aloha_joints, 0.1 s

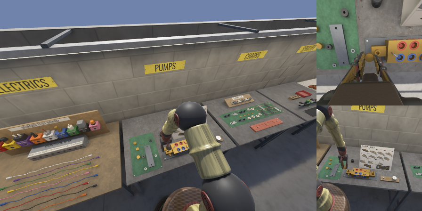R joints -20 20 43 96 2 21 -3, 486 166 117, 0 1 -100, 35 -94 -1, 30. Torso joints 415. Base. Camera 61 200 1058, 72 5 -69, 7 -100 0
[-0.342, 0.346, 0.749, 1.683, 0.027, 0.358, -0.044, 0.23, 0.415, 0.000, 0.000, 0.000]

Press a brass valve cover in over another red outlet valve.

[-0.240, 0.338, 0.724, 1.671, 0.000, 0.402, -0.121, 0.00, 0.415, 0.000, 0.000, 0.000]
